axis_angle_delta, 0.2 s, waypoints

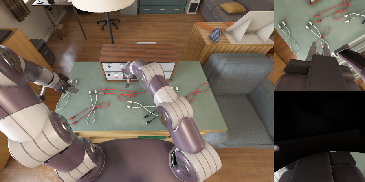R 644 49 52, 41 0 -91, 1 -100 0, 11. L 415 338 240, 28 -24 -93, -65 -76 0, 24. Base. Head 0 55. Camera 40 2 780, 56 0 -83, 0 -100 0

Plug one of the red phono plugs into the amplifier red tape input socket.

right position: -0.1 0.0 0.1; gripper: 0.0
left position: 0.0 0.0 0.0
base: 0.0 0.0 0.0
